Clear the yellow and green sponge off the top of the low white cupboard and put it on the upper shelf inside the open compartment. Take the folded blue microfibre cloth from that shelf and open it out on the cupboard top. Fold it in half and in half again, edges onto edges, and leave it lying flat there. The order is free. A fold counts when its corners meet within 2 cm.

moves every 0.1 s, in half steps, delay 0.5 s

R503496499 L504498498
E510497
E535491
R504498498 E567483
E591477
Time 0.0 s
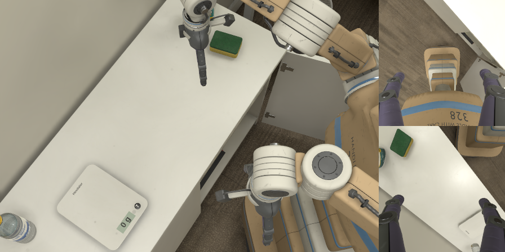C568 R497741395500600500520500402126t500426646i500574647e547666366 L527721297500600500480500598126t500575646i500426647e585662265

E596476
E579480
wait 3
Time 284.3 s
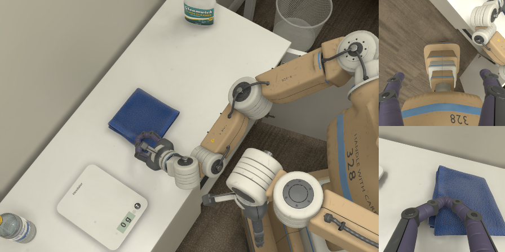C568 R453804362438554556555479581000t500499645i500507647e532761376 L524722296507600501480500598126t500575646i500426647e579660262

Rt500521486i500463474
Rt500516490i500469481
R503496498t500511493i500476486
Rt500505496i500484492
Rt500499499i500494497
Rt500499499i500496498
Ri500497498
R502500499498500501500t500498500i500499499
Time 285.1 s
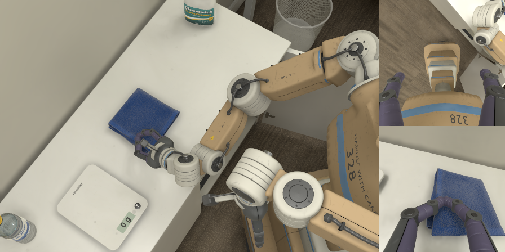C568 R453803362438555556555479581000t500497645i500507647e531760376 L524722296507600501480500598126t500575646i500426647e579660262

R503508498t500489501i500510501
R503514498498500501500t500478501i500522501
R503514498498500501500t500478500i500524500
R503514498t500486500i500516500
R503514498t500495500i500507499
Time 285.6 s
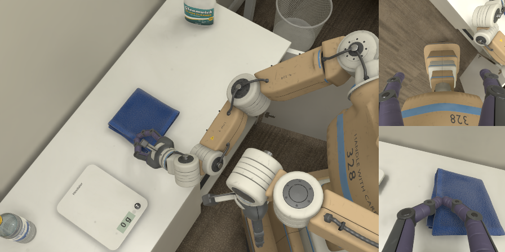C568 R453803362438555556555479581000t500493645i500507647e531761376 L524722296507600501480500598126t500575646i500426647e579660262

R503516498
R503514501t500501500
R503510501i500499500
hold
R503498498
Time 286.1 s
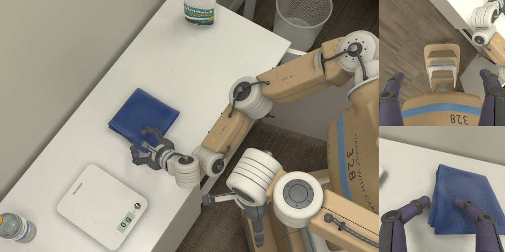C568 R453808362438555556556481581044t500469645i500530647e533763374 L524722296507600501480500598126t500575646i500426647e579660262

Rt500501500
Ri500499500
Rt500504501i500495500
hold
Rt500504500i500494500
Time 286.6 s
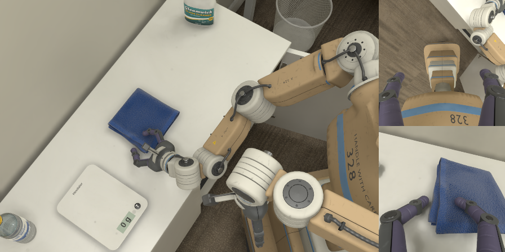C568 R453811362438555556555481581043t500470646i500530647e535764373 L524722296507600501480500598126t500575646i500426647e579660262

Rt500506500i500494500
Rt500506500i500494500
Rt500505500i500494500
Rt500506500i500494500
Rt500505500i500494500
Rt500505500i500494500
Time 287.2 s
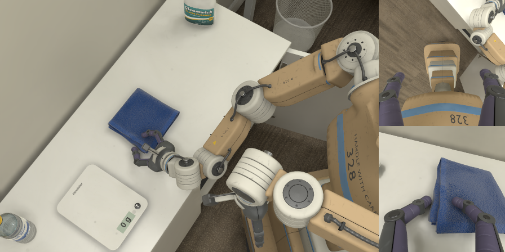C568 R453811362438555555555481581032t500475646i500523647e535764373 L524722296507600501480500598126t500575646i500426647e579660262

Rt500506500i500494500
Rt500506500i500493500
Rt500506500i500493499
Rt500506500i500493499
Rt500506500i500492499
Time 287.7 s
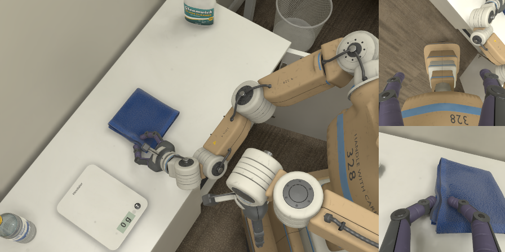C568 R453811362438555556555481581015t500484646i500516647e535764373 L524722296507600501480500598126t500575646i500426647e579660262

Rt500507499
Rt500504498i500494497
Rt500517491i500475487
Rt500529482i500459472
Rt500536475i500450459
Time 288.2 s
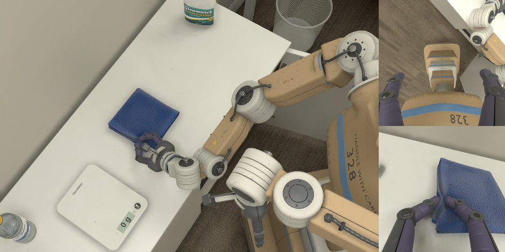C568 R453811362438555556555481581004t500491647i500511648e535764373 L524722296507600501480500598126t500575646i500426647e579660262

Ri500450460
hold
Rt500534476
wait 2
R506474506498500504500
R510452512496498505500
R512446516493498504500
R511452514495498503500
R507468507
R504486502
R503494498
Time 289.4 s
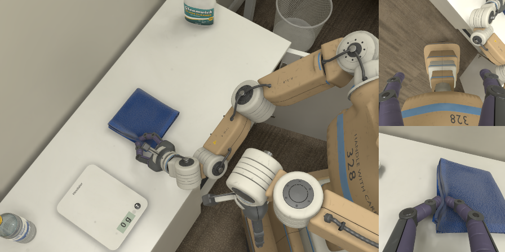C568 R454808362437555555555483581000t500493646i500510648e533763378 L524722296507600501480500598126t500575646i500426647e579660262

hold
hold
R514488500498498501500
R524484501498496501500
R522492500500494500500
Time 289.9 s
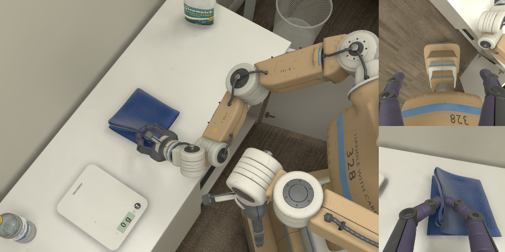C568 R455800365435555552554486583000t500493646i500510648e531760384 L524722296507600501480500598126t500575646i500426647e579660262

R514506496
R504516491
R499522487
R498522489
R496520490
R496520493
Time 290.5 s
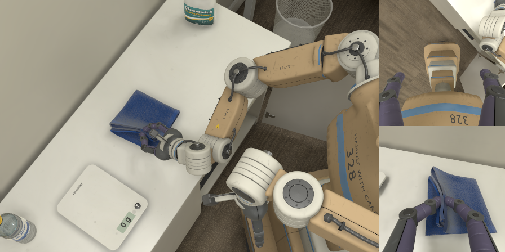C568 R459800365433555550552487584000t500493646i500510648e530758387 L524722296507600501480500598126t500575646i500426647e579660262

R496518493
R498510497
hold
hold
hold
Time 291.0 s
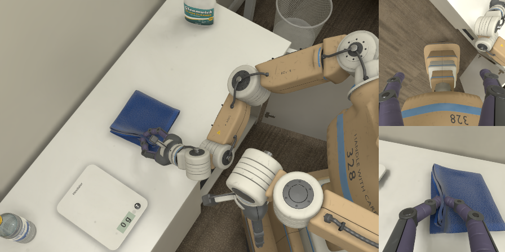C568 R457806362434556550552486584000t500493646i500510648e533763382 L524722296507600501480500598126t500575646i500426647e579660262

hold
hold
R506488501498500501500t500532478i500453464
R505482504497500502500t500527483i500459472
R506478506497500502500t500522488i500466480
R506478506497500502500t500516492i500474487
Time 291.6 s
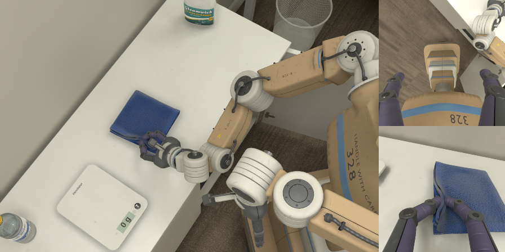C568 R456808362433556550552486584000t500493646i500510648e534764381 L524722296507600501480500598126t500575646i500426647e579660262

R506478506496500505500t500512494i500480491
R506480506t500510496i500483493
R506480506497500502500t500509496i500486494
R505478504497500502500t500508497i500487495
Rt500507497i500489496
R503492501
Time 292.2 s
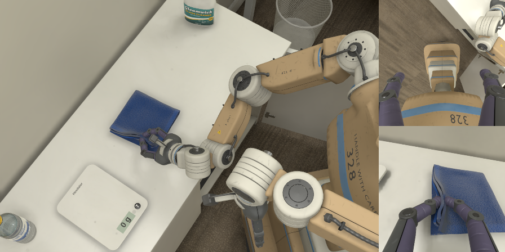C568 R457805363432556548552490585001t500493647i500510648e532762385 L524722296507600501480500598126t500575646i500426647e579660262

Rt500506498i500490497
hold
Ri500491497
Rt500499500
hold
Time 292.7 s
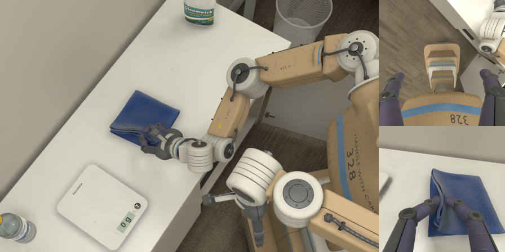C568 R458801365431556547552493585002t500492647i500511649e531760388 L524722296507600501480500598126t500575646i500426647e579660262

hold
Rt500499500
hold
Rt500499500
hold
Rt500499500
hold
Rt500499500
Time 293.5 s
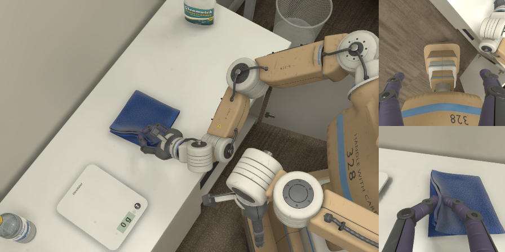C568 R458801365431556547552493585004t500487648i500508648e531760388 L524722296507600501480500598126t500575646i500426647e579660262

hold
hold
Rt500503499i500501500
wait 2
Rt500503499i500501500
Rt500503499
Rt500503499
Rt500503499
Rt500503499
Rt500503499
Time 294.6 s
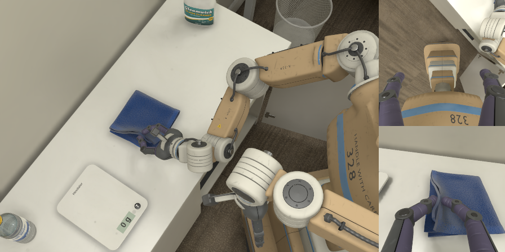C568 R458801365431556547552493585004t500487648i500508647e531760388 L524722296507600501480500598126t500575646i500426647e579660262

Rt500503499
Rt500503499
hold
R506494501498500501500t500509496i500496497
R511478514497496502500
R519462530497494502500
R527450547495492503500
R532446553495492503500e505460589
R536448560497490502500e517462594
R537458562498490501500
R538464568500490500500
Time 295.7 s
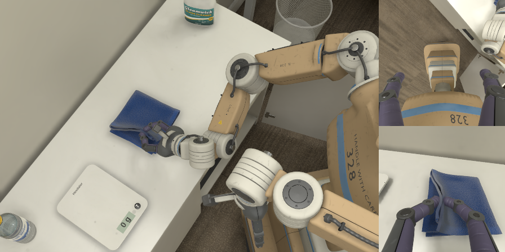C568 R459798368430556544550495587002t500490646i500509646e530756394 L524722296507600501480500598126t500575646i500426647e579660262

R539472570504488500500
R541478571506488498500
R537484566506490498500
R533488555506492498500
R521492534504494500500e537514524
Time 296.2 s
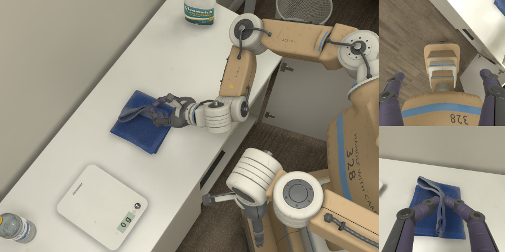C568 R468786383425556535542499591002t500490646i500509646e535746418 L524722296507600501480500598126t500575646i500426647e579660262

R499502491502502499500
R479512452500508500500
R469516432501510502500
R471518431501508502500
R475522435502506499500
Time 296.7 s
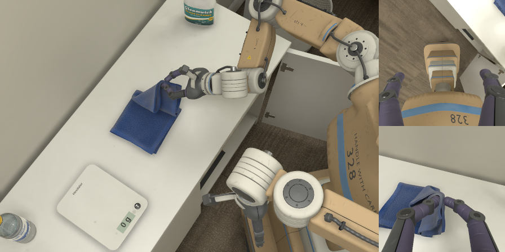C568 R476783399423556531533494594002t500490646i500509646e548745433 L524722296507600501480500598126t500575646i500426647e579660262

R478526438502504499500
R478530443504502500500
R477534446506500498500
R481534451505498497500
R484534456505498497500
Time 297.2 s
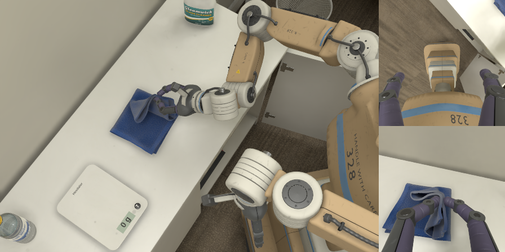C568 R468789385425555537540493591002t500491646i500510646e536747419 L523722296507600501480500598126t500575646i500426647e579660262

R486532464505498497500
R487530468505496497500
R490528473505496497500
R492524477505498497500
R498514485
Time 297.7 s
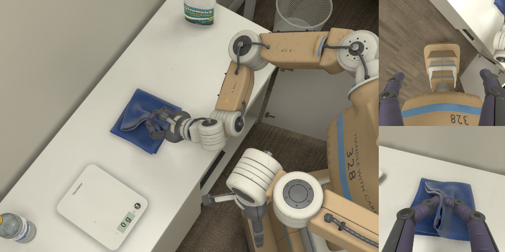C568 R461798372427555540540488591002t500491646i500510646e533756403 L524722296507600501480500598126t500575646i500426647e579660262

R501502494500498500500
R503498498
hold
hold
hold
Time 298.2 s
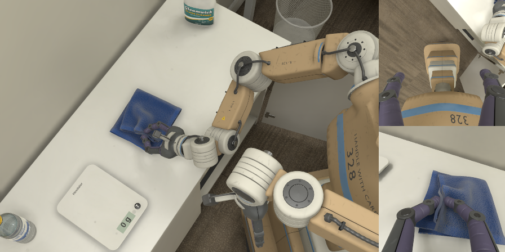C568 R458806365428556541539483591002t500491646i500510646e534763393 L524722296507600501480500598126t500575646i500426647e579660262

R506482498500502507500
R510470501498506515500
R512460504500508522500
R515458505502506525500
R515458509502506525500
R516460511502504522500
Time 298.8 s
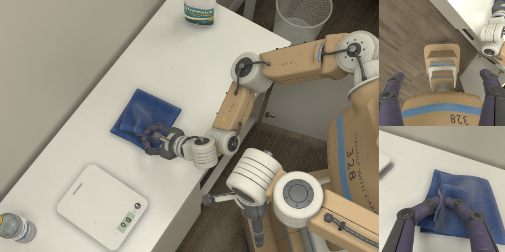C568 R459805365427554541538484591002t500491646i500510646e534762394 L524722296507600501480500598126t500575646i500426647e579660262

R516464511505504518500
R514470510505504516500
R510480505
hold
R504496500
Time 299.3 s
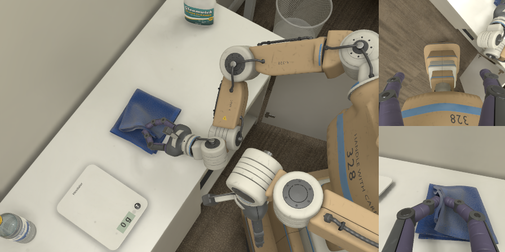C568 R461795367419538544545492589002t500491646i500510646e524746393 L524722296507600501480500598126t500575646i500426647e579660262

hold
hold
hold
R495508489495502496500
R487522480489502490500
R483530477486504485500
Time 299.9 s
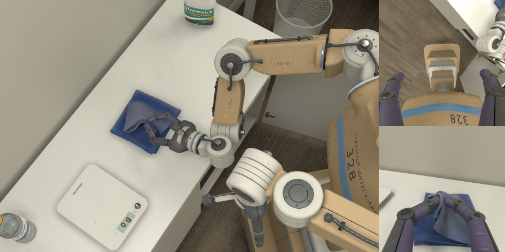C568 R463791369417531547547494588002t500491646i500510646e522740391 L524722296507600501480500598126t500575646i500426647e579660262

R483530480486504485500
R486530485487504487500
R490528488488504489500
R494526487489504490500
R497524488490502492500
R499520491493500493500
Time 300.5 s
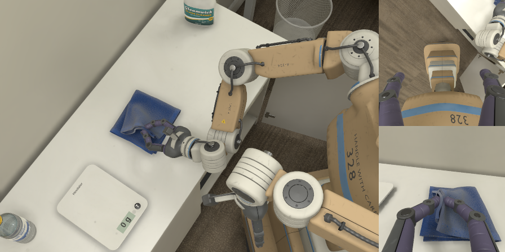C568 R459798365422543546550497587002t500491646i500510646e527752390 L524722296507600501480500598126t500575646i500426647e579660262

R501516494494500494500
R504508495
hold
R503496498
hold
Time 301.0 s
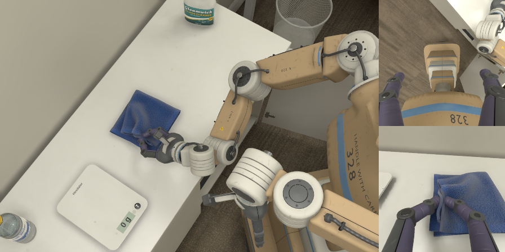C568 R457806362428554544552500585002t500491646i500510646e534763387 L524722296507600501480500598126t500575646i500426647e579660262

hold
R507498496
R507502493
hold
hold
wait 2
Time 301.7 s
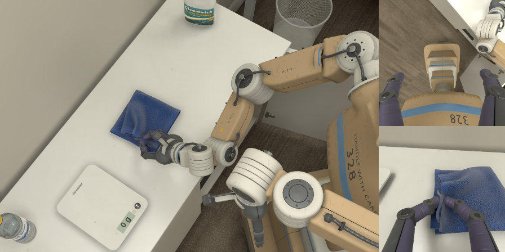C568 R457808362429556543552501585002t500491646i500510646e535765386 L524722296507600501480500598126t500575646i500426647e579660262

hold
R504496500
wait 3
Rt500486500i500513500
Rt500473499i500525500
Rt500472498i500527499
Rt500489500i500513500
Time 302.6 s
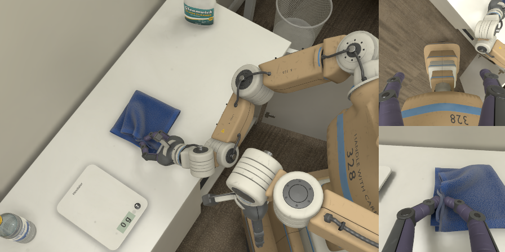C568 R458808361429556543552501585002t500491646i500510646e535765386 L524722296507600501480500598126t500575646i500426647e579660262

Rt500501500i500501500
Rt500505501
hold
hold
hold
R503494498
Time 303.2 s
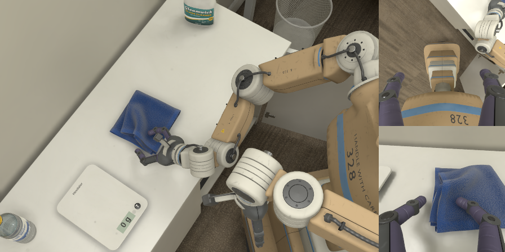C568 R458808361429556543552501585052t500465645i500534646e535765386 L524722296507600501480500598126t500575646i500426647e579660262

R503490498
R503484501
R498482501503500498500
R488482500510500494500
R478480500517502489500
R471474502524502485500
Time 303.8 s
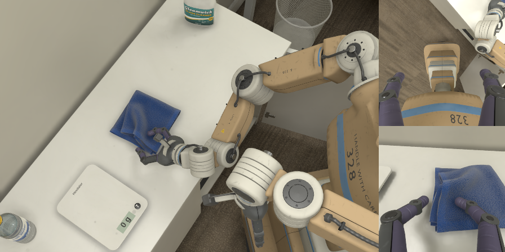C568 R458808361429556543552501585045t500469646i500530646e535765386 L524722296507600501480500598126t500575646i500426647e579660262

R471474502524502485500
R479480501519500488500
R488486500511500495500
R497492499504500500500
hold
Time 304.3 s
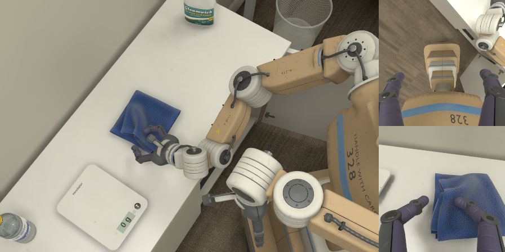C568 R453803362434556550553487584044t500469646i500530646e532762381 L524722296507600501480500598126t500575646i500426647e579660262

R503496501500500500500
hold
hold
R499498506497494495500t500505500i500495500
R494500513492488491500
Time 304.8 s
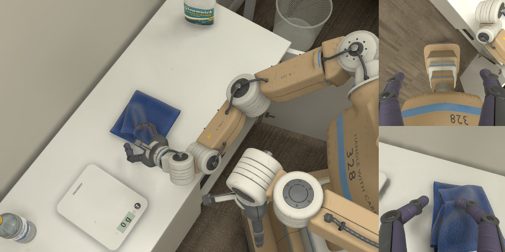C568 R450801362437554556552476582044t500469646i500530646e531760376 L524722296507600501480500598126t500575646i500426647e579660262

R486502523487482487500t500505500
R480502529484478486500t500504500i500496500
R478502533483476485500t500503499i500495499
R480506532483476485500t500513496i500481494
R486514526486482490500t500504499i500494499
R491524515491488494500t500511497i500484495
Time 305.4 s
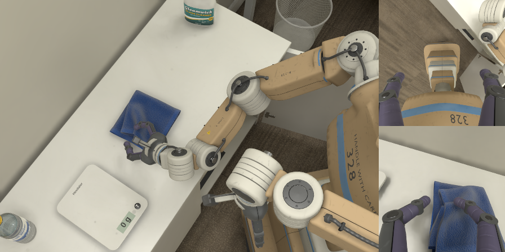C568 R448802364437559550546477586036t500474646i500527646e533762381 L524722296507600501480500598126t500575646i500426647e579660262

R497526507t500494502i500508503
R501522502i500509503
R503512501t500492503
hold
R503498498
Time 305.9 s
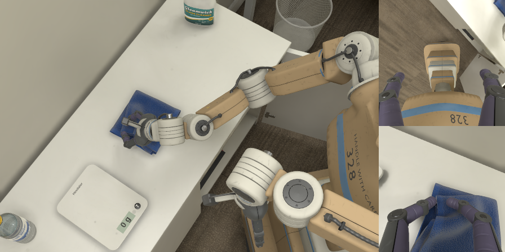C568 R443806371438573529527485595014t500483644i500514644e539769385 L524722296507600501480500598126t500575646i500426647e579660262

hold
hold
hold
Rt500506500i500496501
hold
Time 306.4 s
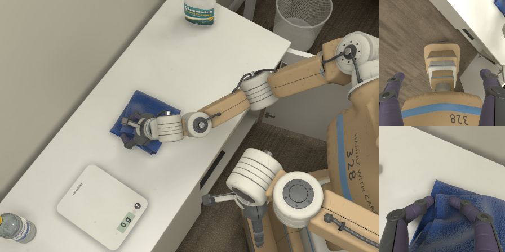C568 R442810372438574527525485596027t500477646i500521646e540770385 L524722296507600501480500598126t500575646i500426647e579660262

Rt500506500i500495500
Rt500506500i500494500
Rt500506500i500493500
Rt500506500
Rt500506500i500493499
Rt500506500i500492499
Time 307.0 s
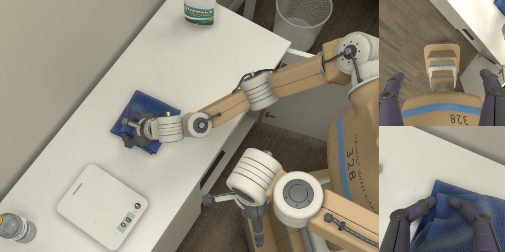C568 R442811372438574527525485596019t500483646i500518647e540770385 L524722296507600501480500598126t500575646i500426647e579660262

Rt500507499i500491498
R502496499t500504498i500493497
Rt500515492i500476488
Rt500527483i500460474
Rt500534476i500452462
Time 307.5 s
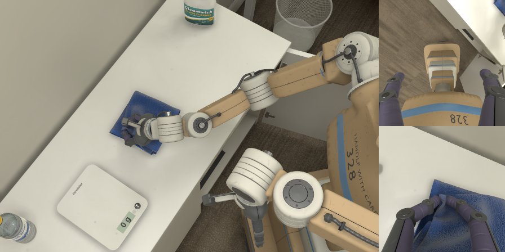C568 R442811372438574527525485596008t500490647i500515649e540770385 L524722296507600501480500598126t500575646i500426647e579660262

hold
Rt500533477
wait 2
R498484501500504500500
R492474503500508500500
R482478502499514503500
R476484503500518504500
R475490502503518505500
R481492503502516503500
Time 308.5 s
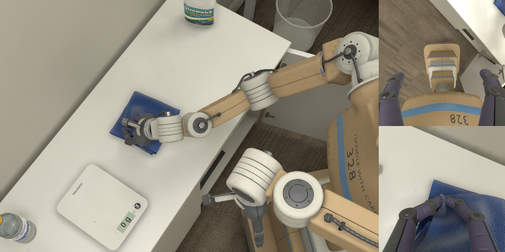C568 R442810372438574528526485595000t500494646i500511647e539770384 L524722296507600501480500598126t500575646i500426647e579660262

R491494501
R500494500499502503500
hold
hold
hold
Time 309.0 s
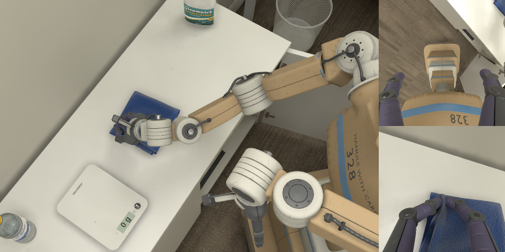C568 R436807374441572537540485591000t500494646i500511647e533763377 L523722296507600501480500598126t500575646i500426647e580660262

R500500496502502499500
R498504494
R497506492500502500500
R498506494
R500502496
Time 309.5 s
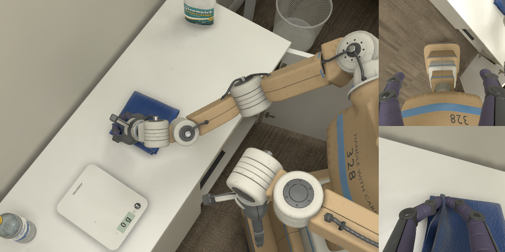C568 R436807374441571538541486590000t500494646i500511647e533762377 L524722296507600501480500598126t500575646i500426647e580660262

hold
hold
hold
hold
Rt500532478i500453464
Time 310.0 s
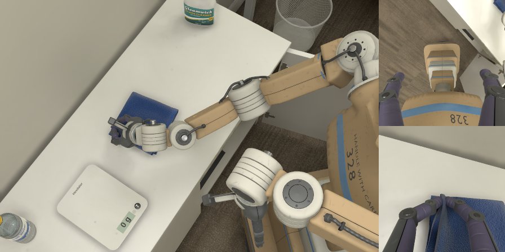C568 R434809372442571539542486590000t500494646i500511647e531760373 L524722296507600501480500598126t500575646i500426647e580660262

Rt500520487i500465477
Rt500496497i500494494
Rt500477500i500516499
Rt500475501i500521500
Rt500478502i500522502
Rt500493501i500510501
Ri500503500
Rt500502500
R504492500
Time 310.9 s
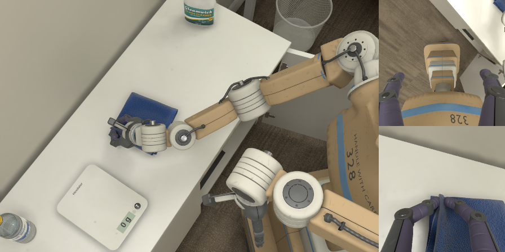C568 R434809372442571539542486590018t500481645i500516645e531760373 L524722296507600501480500598126t500575646i500426647e579660262

R504490500
R503486501
R504480500501502502500
R512472490505504504500
R523468481510504508500
